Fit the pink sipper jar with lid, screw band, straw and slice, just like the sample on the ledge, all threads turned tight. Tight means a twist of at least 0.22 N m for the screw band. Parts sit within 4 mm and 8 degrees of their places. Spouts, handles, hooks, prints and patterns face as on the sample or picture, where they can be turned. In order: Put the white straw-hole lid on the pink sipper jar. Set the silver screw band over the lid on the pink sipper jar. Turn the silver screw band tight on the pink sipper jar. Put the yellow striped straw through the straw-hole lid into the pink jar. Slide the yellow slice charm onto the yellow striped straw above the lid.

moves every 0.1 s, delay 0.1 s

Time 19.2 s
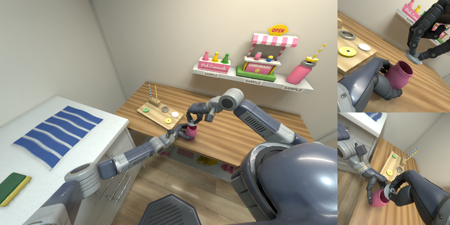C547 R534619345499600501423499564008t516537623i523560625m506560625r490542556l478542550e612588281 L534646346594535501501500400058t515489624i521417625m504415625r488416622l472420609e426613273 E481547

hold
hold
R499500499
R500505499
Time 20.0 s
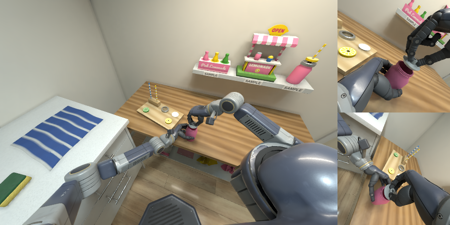C547 R535623345499600500423499564008t515537623i523560625m506560625r490543556l478542550e611591279 L534646346594535501501500400058t515489624i521417625m504415625r488416622l472420609e426613273 E481547

R500506499501500500500
R499505499
R499504499
R500502499
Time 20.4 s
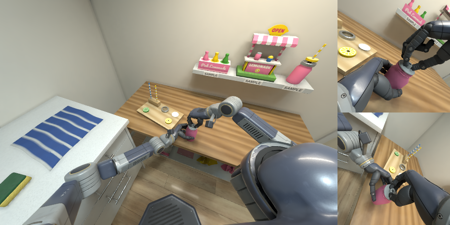C547 R535628345498600501423498564008t515537623i523560625m506560625r490543556l478542550e611594277 L534646346594535501501500400058t515489624i521417625m504415625r488416622l472420609e426612273 E481547

hold
Lt502459489
hold
Rt499511496i499495498m500494497
Rt500504499i500498499m500498499
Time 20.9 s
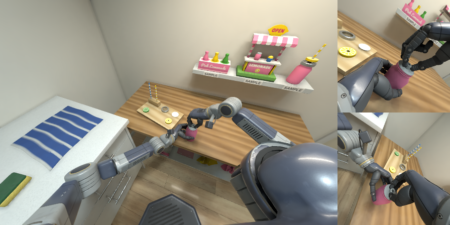C547 R535628345498600501423498564008t515537623i523560625m506560625r490543556l478542550e611594277 L534646346594535501501500400058t515489624i521417625m504415625r488416622l472420609e426612274 E481547

R500499499t500499500i500501500m500501500
Rt500498500i500502500m500502500
R499498499t500497500i500503500m500503500
R499492499t500496500i500504500m500504500
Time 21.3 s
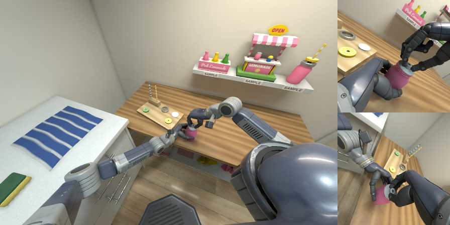C547 R535628345498600501423498564012t515535623i524562625m506563625r490543556l478542550e611594277 L534646346594535501501500400058t515489624i521417625m504415625r488416622l472420609e426612273 E481547

R498486500t500486500i500512500m500512500r500498503l500499504e503491507
R492483507500503500500t500479501i500520501m500519501r500497504l500499503e501488517
R486485517500506500500t500474501i500524501m500524501r500498506l501498506e495490528
R479495528500508500500i500517500m501516500l501499502e488494536
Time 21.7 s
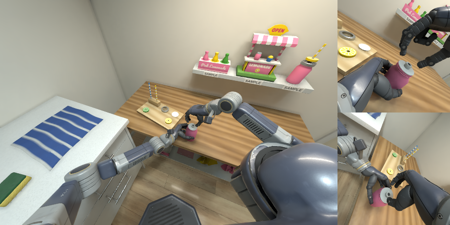C547 R532621349499600501426498567054t515514625i524583626m506583626r490540560l478540554e610589284 L534646346594535501501500400058t515489624i521417625m504415625r488416622l472420609e426612274 E481547

R474505534500509500500l501498503e481498540
R472510536500510500500t500496500r500500502l501499503e477500540
R472511537500510500500r500500502e474500538
R472511537501510500500r500500502e471500536
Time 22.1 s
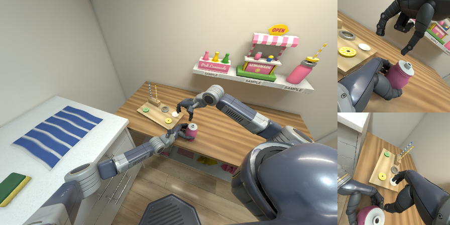C547 R521624363499600500435499576072t515503625i524591625m507590625r490540563l479539558e604588297 L534646346594535501501500400058t515489624i521417625m504415625r488416622l472420609e426612273 E481547

R472511536501510499500r500500502l500500501e469501533
R472510536501510499500e467499532
R472510537501510500500e465498529
R472511537501510500500e463498527
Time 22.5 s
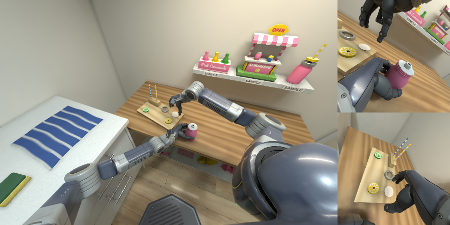C547 R507629382499600500448500586072t515503625i524591625m507591625r490540566l479538559e586588315 L534646345594535501501500400058t515489624i521417625m504415625r488416622l472420609e426613273 E481547

R473512536500511500500e461496525
R474513535500510500500
R476514533501509500500
R481515525501507499500
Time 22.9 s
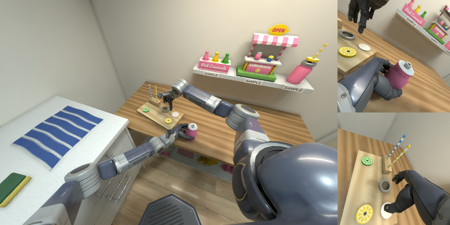C547 R496635397499600499462501592072t515503625i524591625m507591625r490540566l479539559e569586325 L534646345594535501501500400058t515489624i521417625m504415625r488416622l472420609e426613273 E481547

R487514517501504499500
R494508508
R499503502 Lt503459489m499515497
hold
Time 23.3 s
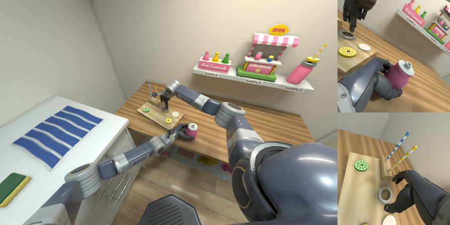C547 R492639402500600499465501594072t515503625i524591625m507591625r490540566l479539559e562586326 L535646345594535501501500400058t515489624i521417625m504415625r488416622l472420609e426613273 E481547

hold
hold
R500506499
R500514499
R500521499
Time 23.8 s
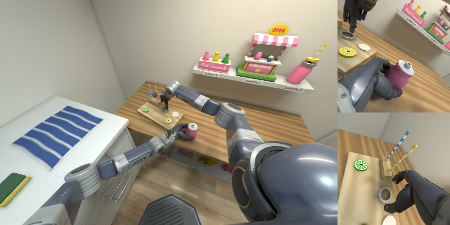C547 R492642402500600500465500594072t515503625i524591625m507591625r490540566l479539559e562588326 L534646345594535501501500400058t515489624i521417625m503415625r488416622l472420609e426613273 E481547

R500523499e495507498
R500519498
R500511498
R500505499
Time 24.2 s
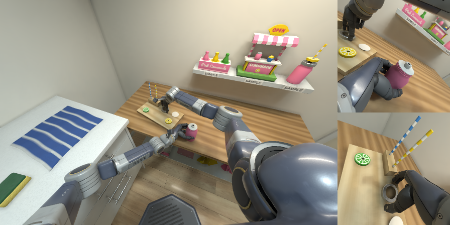C547 R493651402500600500465500594072t515503625i524591625m507591625r490540566l479539559e560591325 L534646345594535501501500400058t515489624i521417625m503415625r488416622l472420609e426613273 E481547

R499501499
hold
Rm500501500
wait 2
Rt500506500i500491500m500491500
Rt500510500i500488500m500488500
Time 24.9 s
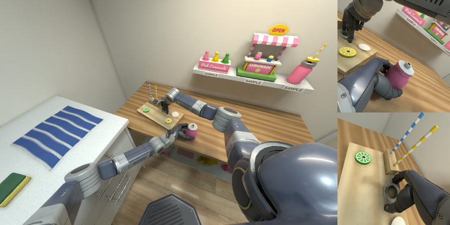C547 R493651402500600500465500594072t515503625i524591625m506591625r490540566l479539559e560591325 L534646345594535501501500400058t515489624i521417625m503415625r488416622l472420609e426613273 E481547

Rt500510500i500488500m500488500
Rt500509500i500495500m500495500
Rt500501500i500499500m500499500
Rt501510499i499495499m500496499r500500498l500501498
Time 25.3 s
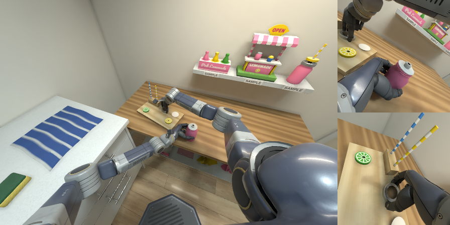C547 R493651402500600500465500594055t515510625i524580625m506580625r490540566l479539559e560591325 L534646345594535501501500400058t515489624i521417625m503415625r487416622l472420609e426613273 E481547

Rt502518498i499491499m500492498r500500497l501500497
Rt502521497i499490499m500490498l501500497
R500495498t501522497i499487499m499488498r500500497l501501497
R501488497500498500500r500500497l501500497
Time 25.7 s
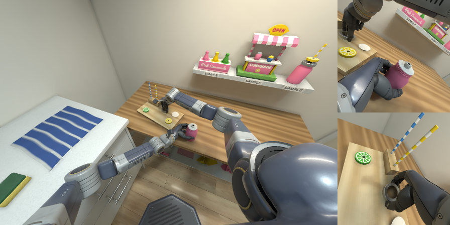C547 R493651402500600500465500594052t515512625i524580625m506579625r490540562l479539556e560591325 L534646345594535501501500400058t516489624i521417625m503415625r488416622l472420609e426613273 E481547

R503482495500491500500i499487498l500500498
R506479490500481500500r500500497l500500498 Lt501459489r501506499
R510478486500474500500
R513479482500470501500e523496494
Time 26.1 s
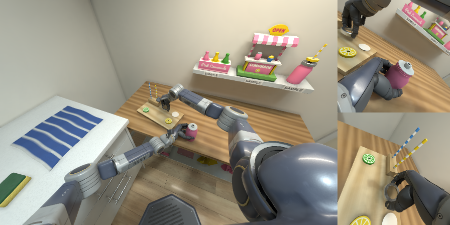C547 R495644399500600500447500585052t515511625i524579625m506579625r490540559l479539553e565590324 L535646345594535501501500400058t515489624i521417625m503415625r488416622l472420609e426613273 E481547

R514481479500467501500r500501498l500501499
R515484478500467500500
R515486476500467500500
R516487475499467500500m500489497r499501499l500501499
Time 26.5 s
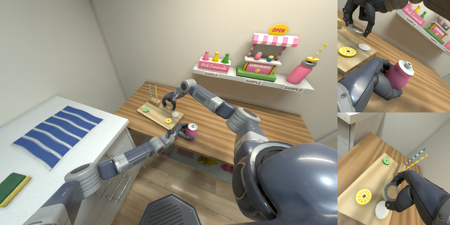C547 R502635389500600501410500544052t515511625i524579625m506578625r490541557l479540552e576589320 L534646345594535501501500400058t515489624i521417625m503415625r488416621l472420609e426613273 E481547

R516488475499467500500e505495500
R517490475499467500500e503493502
R517490475499467500500r500501499l500501499e500493503
R517490475500467500500e499492504
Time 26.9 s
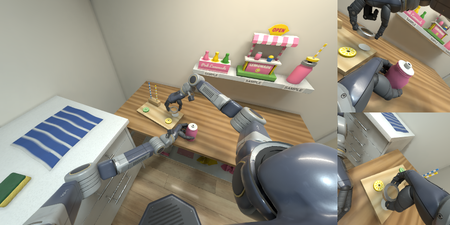C547 R510630379499600500400499495052t515511625i524579625m506578625r490542556l478541551e578587320 L534646345594535501501500400058t515489624i521417625m503415625r488416621l472420609e426613273 E481547

R517491475500467499500
R517491475499467499500
R516490474499467499500
R517491474499467499500
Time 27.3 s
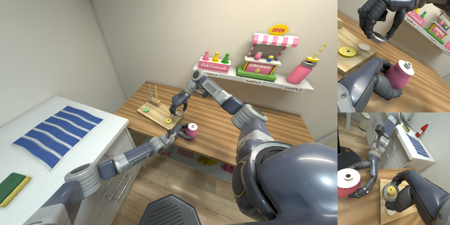C547 R516627370499600501412500453052t515511625i524579625m506578625r490542556l478542551e578585321 L534646345594535501501500400058t515489624i521417625m503415625r488416621l472420609e426613273 E481547

R517491475499467499500e498488505
R517491475499467499500e501483505
R518492474499467499500e505477504
R518493474500467499500e508471503
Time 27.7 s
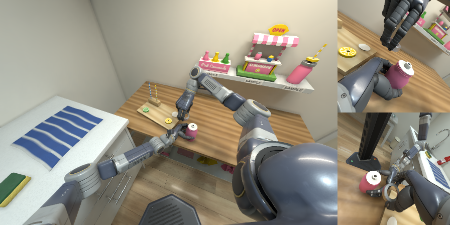C547 R524623359499600500446500416052t515511625i524579625m506578625r490542556l478542551e579580323 L534646345594535501501500400058t515489624i521417625m503415625r488416621l472420609e426613273 E481547

R517495474500468499500e508468502
R516498475499469499500e506467501
R515503479499475499500e503473501
R511509484499485500500e504483499 Le501500500
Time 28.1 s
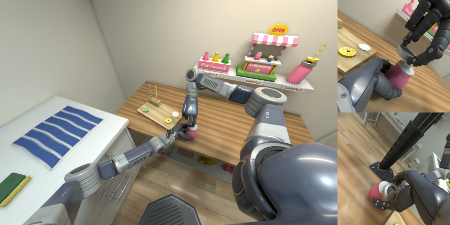C547 R532622349500600500491500400052t515511625i524579625m506578625r490542556l478542551e583567323 L534646345594535501501500400058t515489624i521417625m503415625r488416621l472420609e426613273 E481547

R506510489500493500500e503490499
Le500501501
Rt500523496r500501500
hold
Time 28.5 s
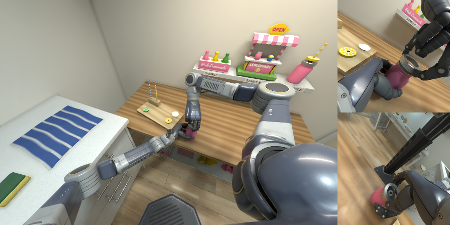C547 R534625345500600500501500400052t515511625i524579625m506578625r490542556l478542551e585561322 L534646345594535501501500400058t515489624i521417625m503415625r488416621l472420609e426613273 E481547

Re498498502
hold
R500500499500500500500
hold
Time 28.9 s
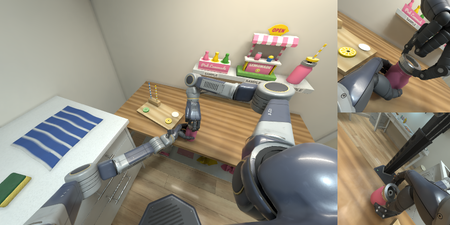C547 R534625345500600500501500400052t513511624i524578625m506578625r490543556l478542551e585560323 L534646345594535501501500400058t515489624i521417625m503415625r488416621l472420609e426613273 E481547

hold
R499501499
R499504498499500500500
R499505498 Lm501515498r500506500
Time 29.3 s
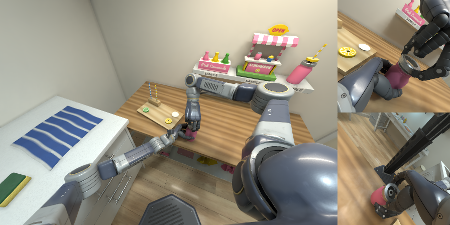C547 R534626345500600499501499400052t513511624i524578625m506578625r490543556l478542551e584561323 L534646345594535501501500400058t515489624i521417625m503415625r488416621l472420609e426613273 E481547

R499503499t503523497m501489498
R500503499
R500504499
R500504499
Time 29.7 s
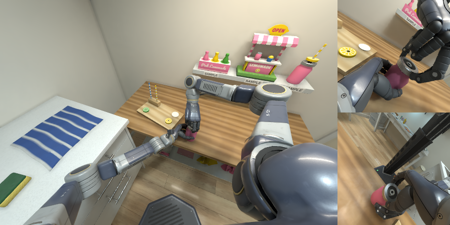C547 R534628345500600499501499400052t514511624i524578625m507578625r490543556l478542551e584562323 L534646345594535501501500400058t515489624i521417625m504415625r487416621l472420609e426613273 E481547

R499504499
hold
hold
hold
Rt503524496i498488498m499489497
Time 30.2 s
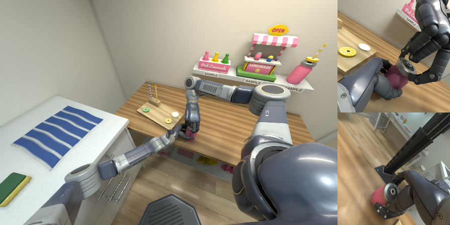C547 R534629345500600499501499400052t514511624i524578625m507578625r490543556l478542551e584563323 L534646346594535501501500400058t515489624i521417625m504415625r487416622l472420609e426613273 E481547

Re499511500
Re501518498
R500501499500504499500e502517497
R499501499500513499500e505513495
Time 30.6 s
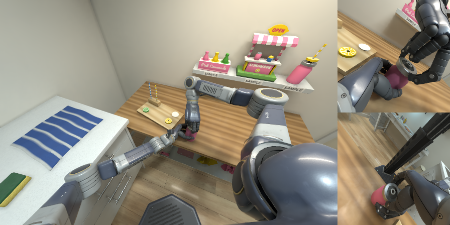C547 R534629345500600499500499400052t515511624i524579625m506578625r490543556l478542551e584566323 L534646346594535501501500400058t515489624i521417625m504415625r487416622l472420609e426613273 E481547

R499501499500524500500
R499502499500536500500e522508483
R499502499501545500500
R499501499501550500500e532508471
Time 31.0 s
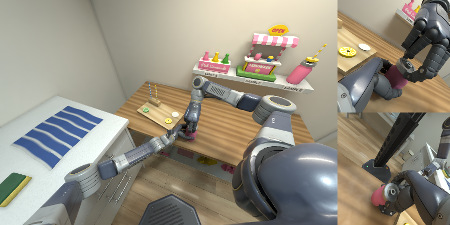C547 R534629345500600499459499409052t515511624i524578625m506578625r490543556l478542551e590571318 L534646345594535501501500400058t515489624i521417625m504415625r487416622l472420609e426613273 E481547

R498501500500552500500
R498502500500553500500e531507462
R498502500500554500500
R499501500500554500500e526501459
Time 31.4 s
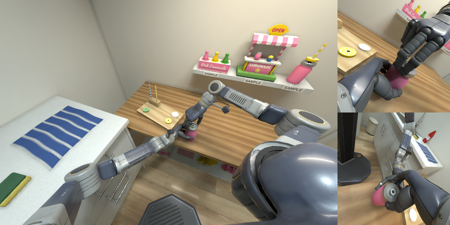C547 R533630346501600499403501475052t516511624i524578625m506578625r490543556l478542551e608574299 L534646346594535501501500400058t515489624i521417625m504415625r487416622l472420609e426613273 E481547

R499501500500552500500
R499501500501546500500t500525497e515487473
R499501500501541500500
R499502500500538500500
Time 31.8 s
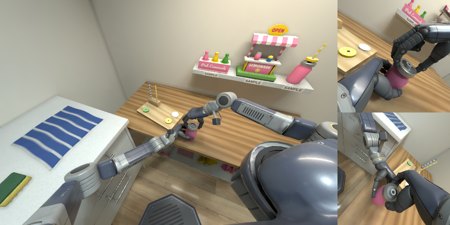C547 R533630346501600499410501544052t515510624i524578625m506578625r490543556l478542551e615569287 L534646346594535501501500400058t515489624i521417625m504415625r487416622l472420609e426613274 E481547

R499502500500536500500e503493495
R500502500501535500500
R500502500501536500500
R500502500500539500500
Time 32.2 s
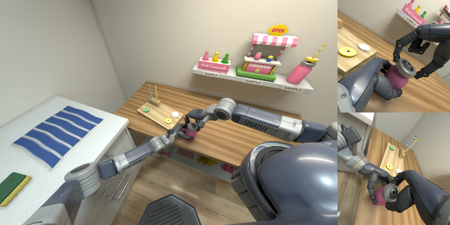C547 R534630347500600499445501584052t513510624i524577625m506577625r490543556l478542551e615569286 L534646346594535501501500400058t515489624i521417625m504415625r487416622l472420609e426612274 E481547

R500501500500541500500t503525496
R500501501501544499500
R500501501501545499500e473525537
R500501500501538500500
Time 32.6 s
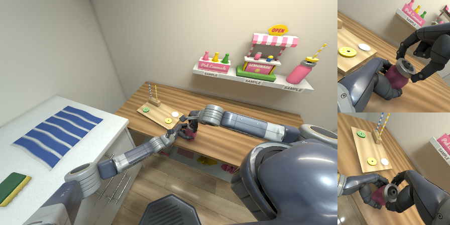C547 R534630347500600499499501600052t513510624i523577625m506577625r490543556l478542551e610579292 L534646346594535501501500400058t515489624i521417625m504415625r487416622l472420609e426613274 E481547

R500501499500528499500
R500501499500516499500
Rt505525496
hold
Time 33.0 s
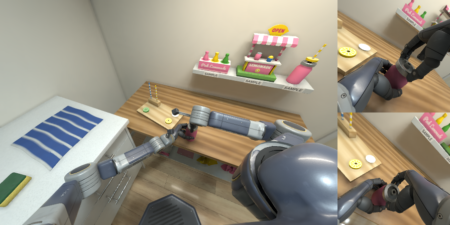C547 R534630347500600499533500594052t513510624i523577625m506577625r490543556l478542551e602585302 L534646346594535501501500400058t515489624i521417625m504415625r487416622l472420609e426613273 E481547

R499501500500501500500
R499501500
R499499499500500500500 Lt503460489i500523497m500515497
hold
hold
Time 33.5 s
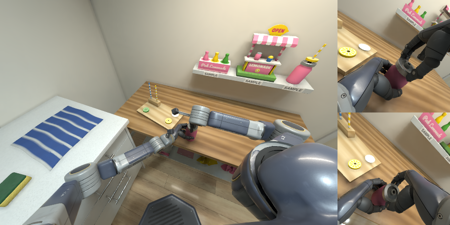C547 R534630347500600499533501594052t515510624i523577625m506577625r490543556l478542551e601585303 L534646346594535501501500400058t515489624i521417625m504415625r487416622l472420609e426613273 E481547

hold
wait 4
R500499499
R500500499500499500500t501513499i500495499m500495499
R499501499500498500500t499500500i500499500m500499500
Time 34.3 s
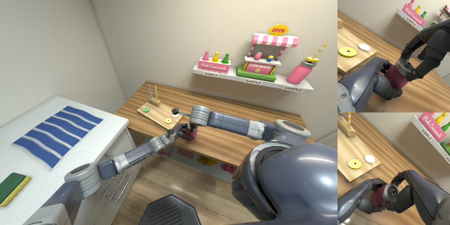C547 R534630347500600499533501594052t515510624i523578625m506577625r490543556l478542551e601585302 L534646346594535501501500400058t516488624i521417626m504415625r487416622l472420609e426613273 E481547

R498501499501497500500t500499500i500501500m500501500
R499501499501496500500t500498500i500503500m500503500
R499501499500492500500t501497500i500504500m500504500
R499500499500484500500t500496500i500507500m500507500r500499502l500499501
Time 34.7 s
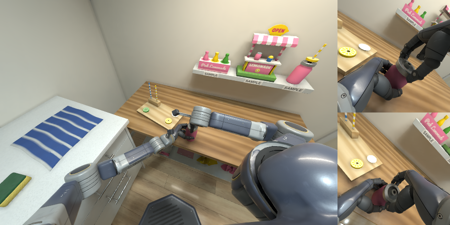C547 R534630347500600500525500597058t515507624i524581625m506580625r490543556l478542551e603585300 L534646345594535501501500400058t516489624i521417626m504415625r487416622l472420609e426613273 E481547

R499499498500473500500t500498500r500500504l501497503e520485478
R500498498500463500500t500501500r500499504l500499504
R500498497500459500500r500497504l500499503
R500498498500459501500r500497504l501499506e517469476
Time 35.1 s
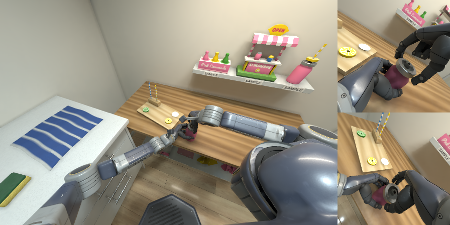C547 R534630346501600499482501598065t515505624i524586625m506586625r490542560l478540554e610579292 L534646345594535501501500400058t516489624i521417626m504415625r487416622l472420609e426613273 E481547

R499499498500460501500t500501500r500499505e512459487
R500498499500464501500
R500498500500467501500r500500502
R500498500500468501500r500500501
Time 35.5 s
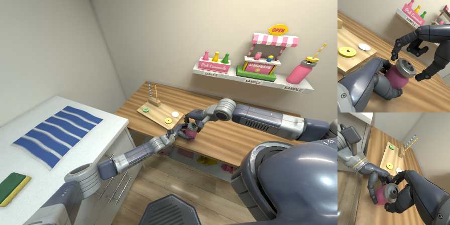C547 R534630346501600499431501573064t515506624i524586625m506586625r490540565l479539559e616564286 L534646346594535501501500400058t516489624i521417626m504415625r487416622l472420609e426613273 E481547

R500499500500465500500e497523504
R499499499500461501500e493541507
R499499498500458501500
R499499498500453500500
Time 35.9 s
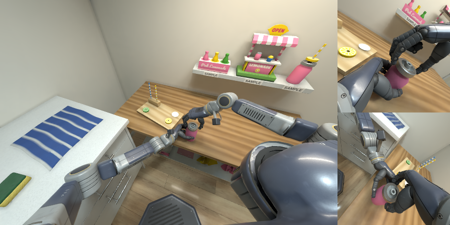C547 R534630346500600499402500518064t515506624i524586625m506586625r490540566l479539559e613574289 L534646346594535501501500400058t516489624i521417626m504415625r487416622l472420609e426613273 E481547

R499500498500449500500
R499500498500448501500e474499541
R499500498500448500500
R500499499501448500500e467485542
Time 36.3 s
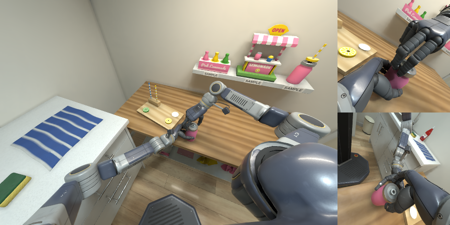C547 R534630346500600499413499451064t515506624i524586625m506586625r490540566l479539559e605576302 L534646345594535501501500400058t516489624i521417626m504415625r487416622l472420609e426613273 E481547

R500499499501449500500
R500499499500452500500e466488532
R500500498500456500500e470483526
R500499499500465500500e474476521
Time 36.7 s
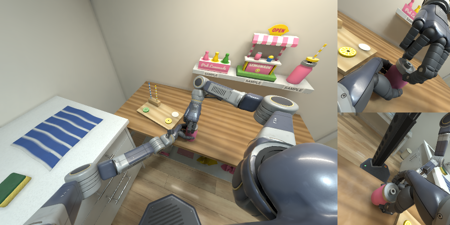C547 R534630346500600499470499405064t515506624i524586625m506586625r490540566l479539559e591570317 L534646345594535501501500400058t516489624i521417626m504415625r487416622l472420609e426613273 E481547

R500499499500475499500
R500499499500487499500
Re495497503
hold
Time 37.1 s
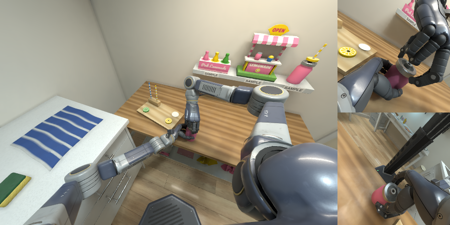C547 R534629346501600499501499400064t515506624i524586625m506586625r490540566l479539559e584564323 L534646345594535501501500400058t516489624i521417626m504415625r487416622l472420609e426613273 E481547

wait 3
R499500499
hold
Lt501460489i499523496r501506500
hold
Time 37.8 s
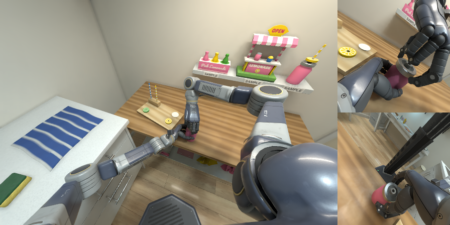C547 R534630346501600499501499400064t515506624i524586625m506586625r490540566l479539559e583564323 L534647345594535501501500400058t516489624i521417625m504415625r488416622l472420609e426613273 E481547

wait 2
Re501507499
Re501516498
Rt500504500i500496500m500497500e500518498
R499499499501501500500t500506500i500494500m500495500
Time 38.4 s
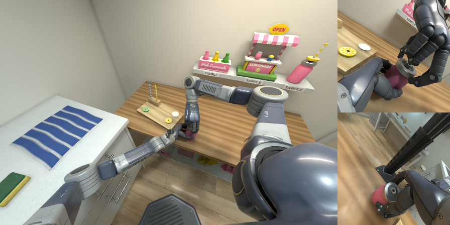C547 R534629346501600499501499400064t515506624i524586625m506586625r490540566l479539559e584566323 L534646345594535501501500400058t516489624i521417625m504415625r488416622l472420609e426613273 E481547

R499500498501502500500t500506500i500494500
R499499499500504500500t500505500i500494500m500495500
R500499499500506500500t500500501i500500501m500495500
R500499499500512500500t501503500i500499500m500499500
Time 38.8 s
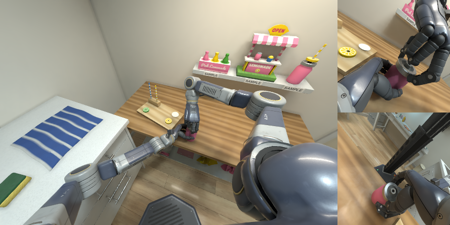C547 R534630346501600499496499400055t514511624i524581625m506581625r490540566l479539559e585569322 L534646345594535501501500400058t516489624i521417625m504415625r488416622l472420609e426613273 E481547

R499500499500520500500t502512499i499494499m500496499r500500498l500501499
R499500499500531500500t502521497i499490499m500492498r500500497l500500497
R500500499501540500500t502524496i499488499m500489498e526507479
R500500498500546500500r500500497l501500497
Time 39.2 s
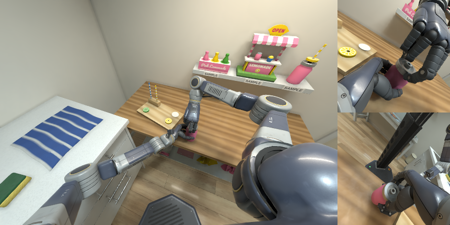C547 R534630346500600499467499406053t515512624i524581625m506581625r490540564l479539558e590572318 L534646345594535501501500400058t516489624i521417625m504415625r488416622l472420609e426613273 E481547

R499499499500550500500t502524496i499486498m500488498r500500497e532508467
R499499499500552500500l501501498
R499500499500552500500r500500497l500500498e529505460
R499499499500551500500
